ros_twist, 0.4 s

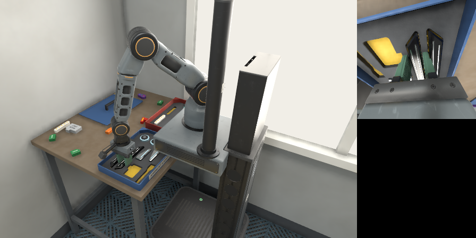R 290 264 851, 0 0 -100, 100 0 0, 30. Base. Camera -313 856 1606, 41 -73 -55, -87 -50 1

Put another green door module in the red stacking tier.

twist: {linear: {x: 0.010, y: 0.003, z: 0.056}, angular: {x: 0.00, y: 0.00, z: 0.04}}
gripper: {position: 0.030}
cmd_vel: {linear: {x: 0.000, y: 0.000}, angular: {z: 0.000}}
